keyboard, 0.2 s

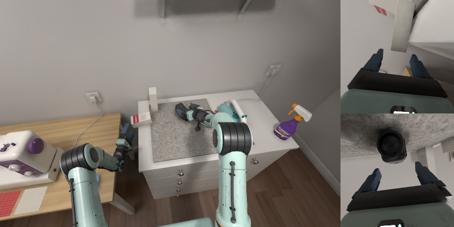R 93 657 610, -43 46 78, -87 0 -49, 94. L -249 736 508, 15 -4 99, 15 99 2, 74. Camera 753, 0 76 65, 100 0 0

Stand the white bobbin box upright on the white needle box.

L> d3 r1 w16
